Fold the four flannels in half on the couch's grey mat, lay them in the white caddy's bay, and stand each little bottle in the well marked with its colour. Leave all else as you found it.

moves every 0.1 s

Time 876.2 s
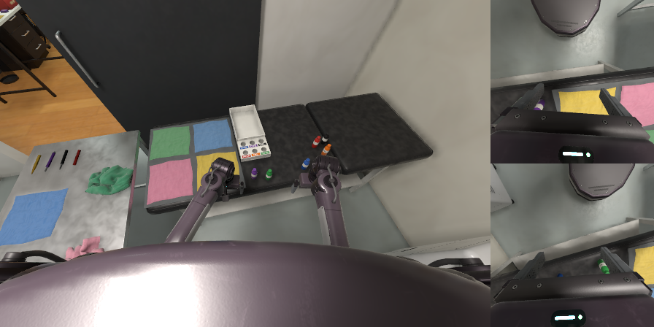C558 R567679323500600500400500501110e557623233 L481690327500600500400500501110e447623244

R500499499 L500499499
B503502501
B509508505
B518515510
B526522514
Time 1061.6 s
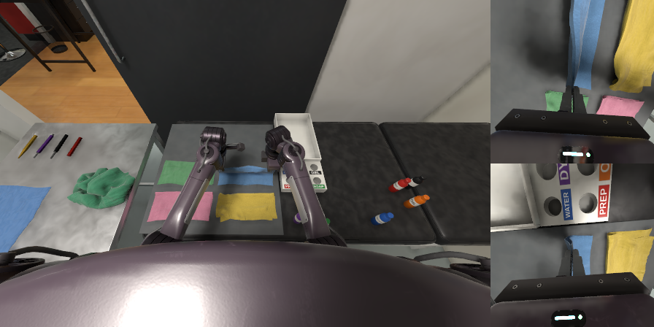C558 R528666343500600502499502400002e550619256 L476666344500600502499502400002e450620257

R500510511496500500500 L500511511495500500500
R500511512495500500500 L500510512495500500500
R500511512495500500500 L500510512495500500500
R500510511495500500500 L500511512495500500500
R500510511495500500500 L500510511495500500500
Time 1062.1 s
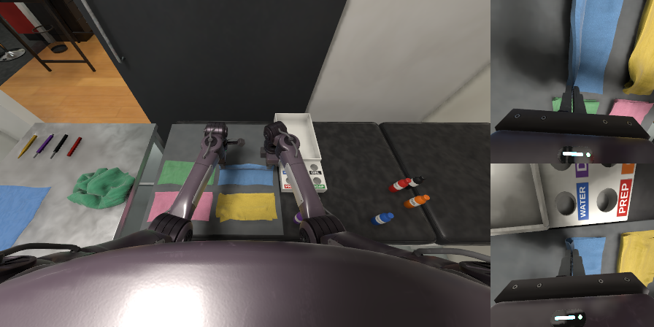C558 R528674351500600492499492400002e548615268 L476674352500600491499491400002e454615268

R500510512495500500500 L500509511495500500500
R500509511495500500500 L500509511495500500500
R500506508496500501500 L500507508496500500500
R500504504497500500500 L500504504
R500501500499500500500 L500501501
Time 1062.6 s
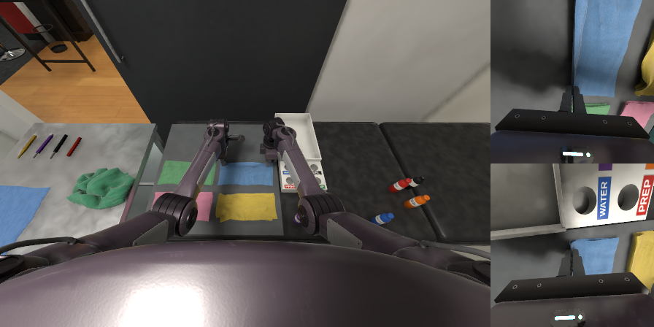C558 R528678356499599483499483401002e547607279 L476678357500599483499483401002e457608278

R500500498
L500500498499500500500
L500500499
hold
hold
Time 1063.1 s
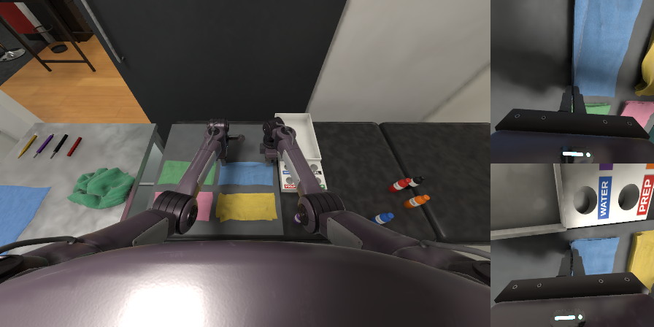C558 R528678357499599483499483401002e547607279 L476678357500598483499483402002e457608279

R501500498500500500510 L500500498500500500510
R501500498500500500504 L500500498500500500504
R500500499500500500508 L500499499500500500508
hold
R500499499500500500513 L500499500500500500515
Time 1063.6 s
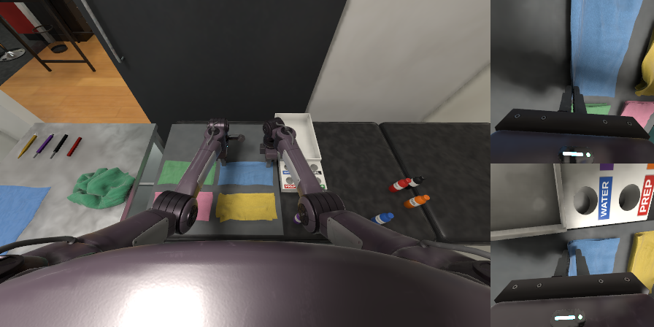C558 R528679357500599483499483401010e547607279 L476678357500598483499483402003e457608279

R500497500 L500498500
R500497500500500500508 L499497500500500500519
R500497501 L499497501501500500500
R500496503501500500500 L500497502
R500496505503500500500 L500497504502500500500
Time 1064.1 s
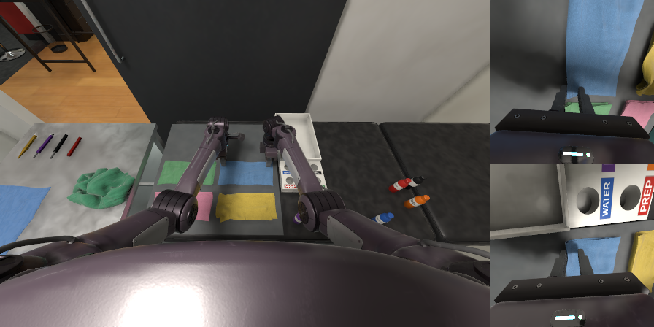C558 R528677358500599484499484401022e547607280 L476677359500599484499484401022e457607280

R500496507504500500504 L500496507504500500504
R500494507504500500500 L500493507505500500500
R500490506504500500503 L500491506505500500503
R500487504505500500500 L499488505505500500500
R500485503506500500503 L499485503506500500500
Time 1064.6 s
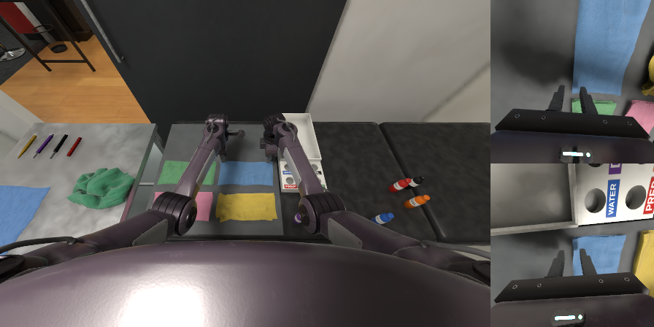C558 R528673362500600493499493400032e548608279 L476673363501600493499493400029e457608279

R501485498505500500500 L500484498505500500500
R501485492504500500500 L500485492504500500504
R500486487503500500500 L500486487503500500500
R500487484502500500500 L500487484502500500500
R500490486502500500500 L499489487
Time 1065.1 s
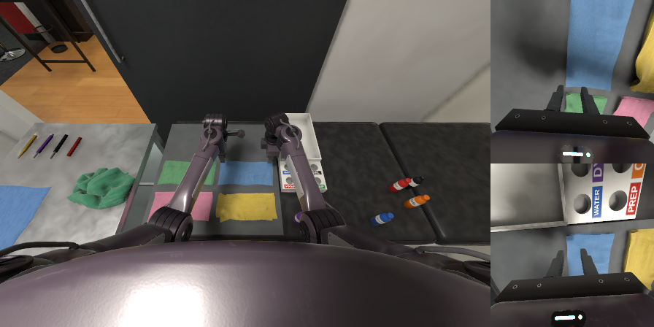C558 R528665357499600500499500400032e548613270 L476665358501600499499499400033e454614271

R500493490501500500503 L499493491501500500500
R500497495 L500497494
hold
hold
hold
hold
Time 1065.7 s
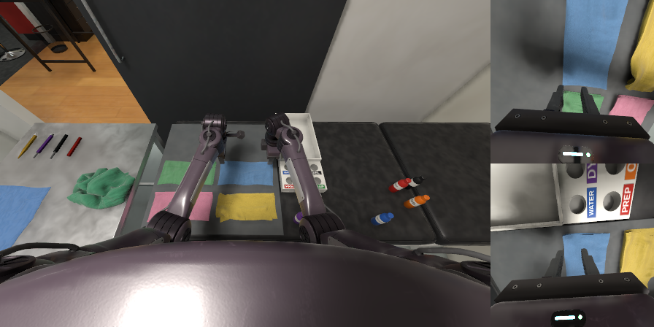C558 R528664355500600500499500400035e548615268 L476664356501600500499500400033e453615268

hold
hold
R500499499
L501499500
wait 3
R500499496 L500499497
R500499493 L500499494
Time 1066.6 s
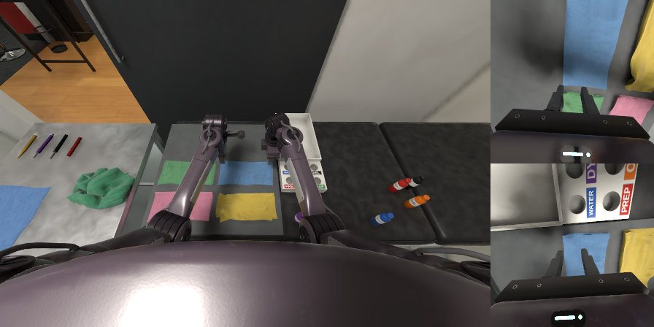C558 R528664355499600500499500400035e548615267 L476664356501600500499500400033e453615268

R500500489 L500500489
R500500485 L501500485
R500500481 L501500480
R500500477 L501500476
R500500473 L501501473
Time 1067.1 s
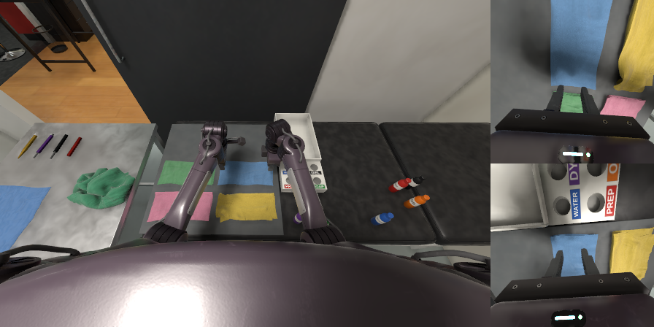C558 R528664346499600500499500400035e548618259 L476664347501600500499500400033e450619261

R499501472 L501501472
R499502472 L501501472
R500502472 L502502472
R500503473 L501503472
R500505474 L501504473e494503477
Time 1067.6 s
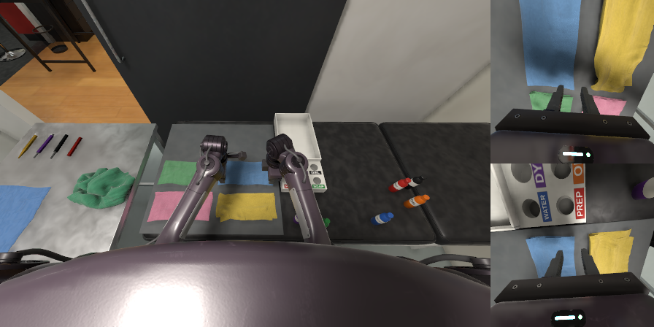C558 R527665333499600500499500400035e550622245 L477665333501600500499500400033e446622248

R500506476 L502506475e495502479
R500507479 L501507477e494502482
R500507484 L501507481e495501485
R499505488 L501506485e497500489
R500504491 L501504490e498500493
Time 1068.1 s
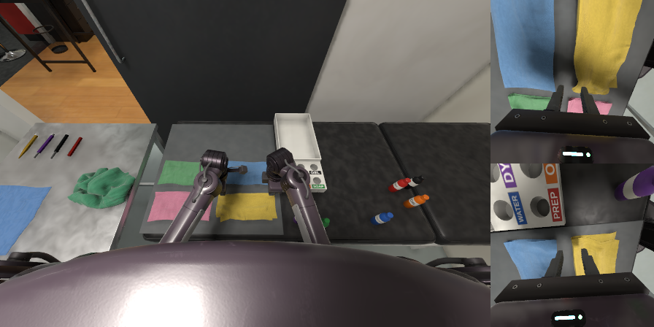C558 R527669321499600500499500400035e552623236 L478669321501600500499500400033e442623238

R500503494 L500503494e499500496
R500501497 L500501497e500500499
hold
hold
hold
R500502499 L500502498500500501503
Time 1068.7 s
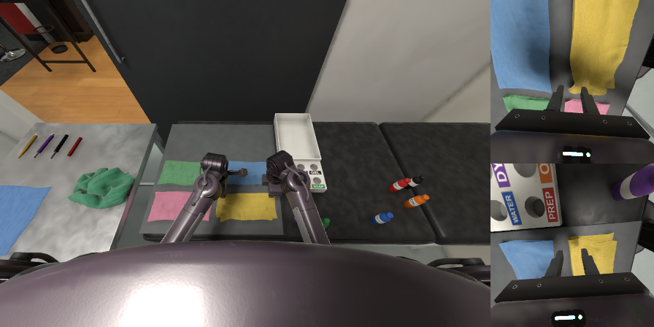C558 R527670320499600500499500400035e553623234 L478670319500600500499500400033e442623237

R500506499 L501506497500500501505
R500510499501501499500 L501510496
R500513500 L501513495500500500507
R500514500500500500500 L501513496
R500512499 L501512497
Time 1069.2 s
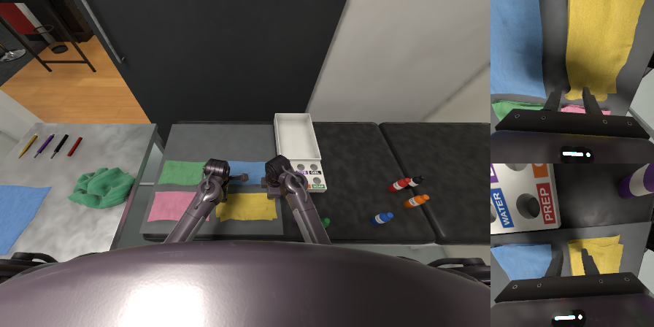C558 R527677320500600500499500400035e555623235 L478677318500600500499500400040e442623236

R500509499 L501509498
R499507499 L500506498
R500506499 L500505499
R500505499 L500505499
R500503499 L500503499
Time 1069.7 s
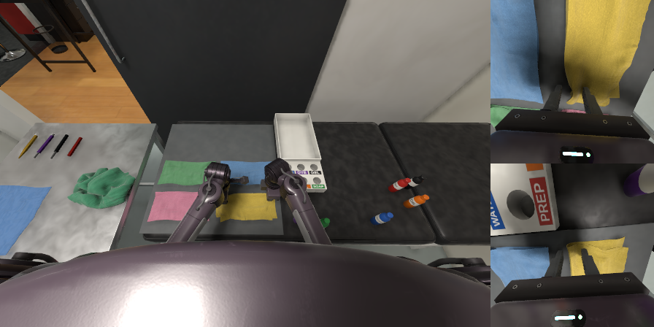C558 R527681320500600500499500400035e556623235 L479681317500600500499500400040e443623235

R500502497 L500502499
R500501496 L500501498
R500500495
R500500495
R500501496 L499500498
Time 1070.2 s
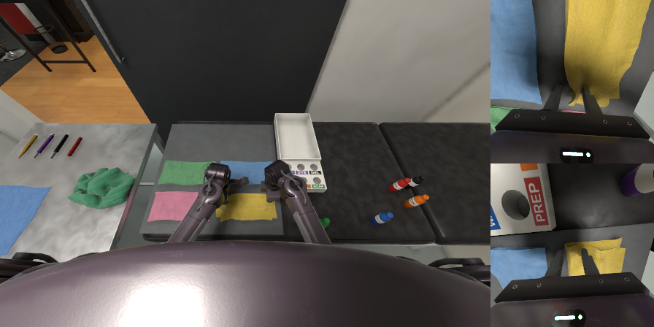C558 R527681319500600500499500400035e557623234 L479681317500600500499500400040e443623235

R500501497
R500500497
hold
hold
hold
R500501497500500500493 L500500498501500500493
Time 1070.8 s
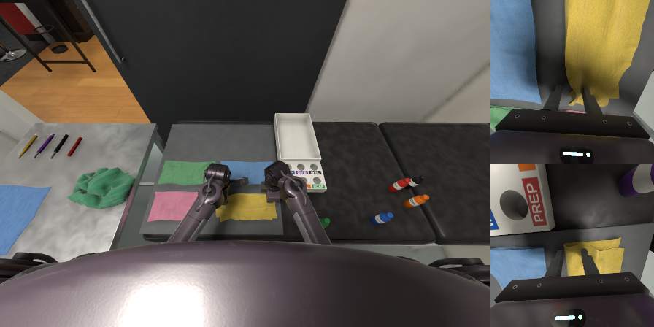C558 R527681318500600500499500400035e557623233 L479681317500600500499500400040e443623234

R500501496500500500487 L500500497501500500486
R500501495
R500501495500500500481 L500500498500500500479
R500501495 L500500498
R500501496501500500490 L500500498500500500490
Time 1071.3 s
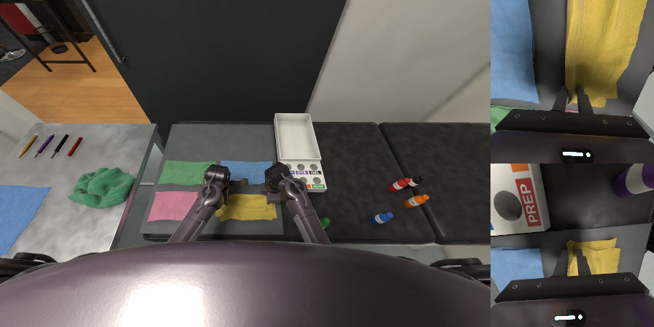C558 R527681316500600500499500400016e558623232 L479681316500600500499500400013e442623234

R500501496500500500493 L500500498
R500501495500500500492 L501500498500500500494
R500501496500500500500 L501500498500500500494
R500501496500500500495 L500500498
R500501496
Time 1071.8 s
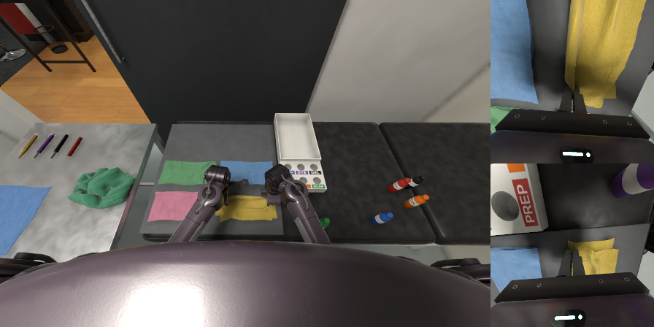C558 R527681315500600501499501400002e558623230 L479681315500600500499500400003e442623233

hold
R500501498499500500500
hold
hold
hold
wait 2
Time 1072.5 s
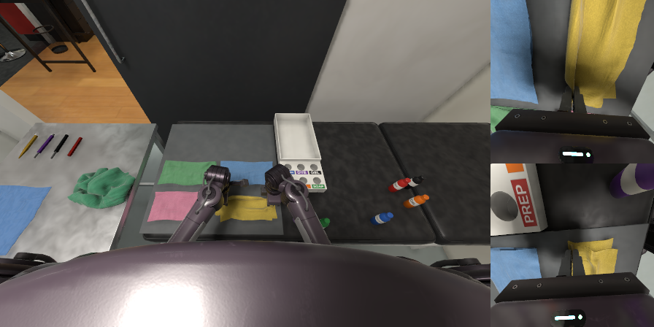C558 R527681315500600501499501400002e558623230 L479681315500600500499500400003e442623233

Re497501505
hold
Re496500508
Re495500510
Re495501510
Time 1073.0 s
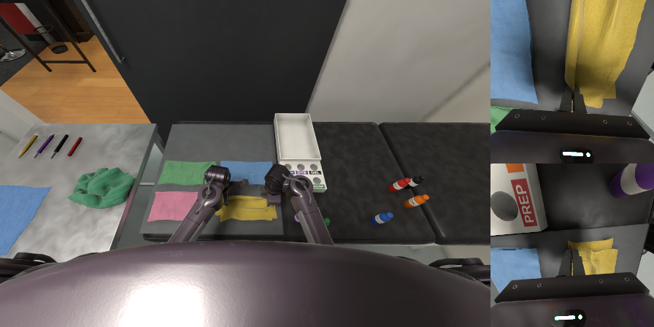C558 R527681315500600501499501400002e557623233 L479681315500600500499500400003e442623233

Re496501510
R500498498500500500500 L500497499501500500500
R500495498501500500500 L500493498
R500489498503500500500 L500488498502500500500
R500483498504500500500 L500484498503500500500
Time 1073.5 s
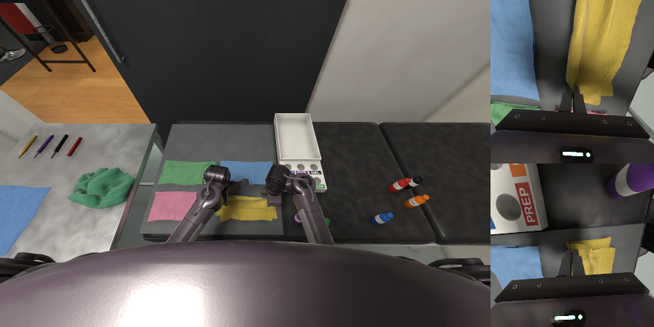C558 R527678314500600504499504400002e555623233 L479677314500600502499502400003e440623232

R499481498505500500500 L499481497504500500500
R499480498505500500500 L500480497504500500500
R499480498505500500500 L500481498503500500500
R499481498505500500500 L500481499503500500500
R498481501505501500500 L499481503504501500500
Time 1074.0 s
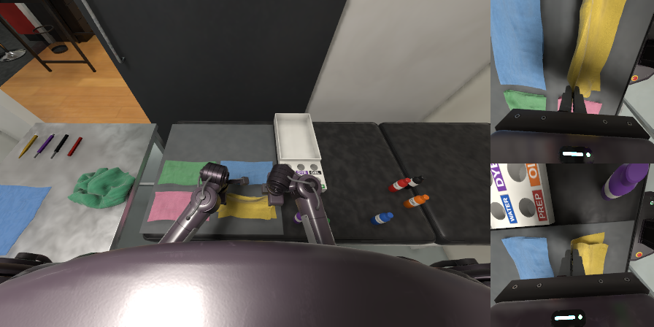C558 R526667313500599513499513401002e554623228 L479667314500600509499509400003e434622232

R497481504506502500500 L497481508504502500500
R495481508507502501500e505501504 L496481513503503501500
R494482511508503501500e508501508 L496481518503505501500
R494482512508504501500 L495481521503505501500
R494482512508503501500 L495481521503505501500
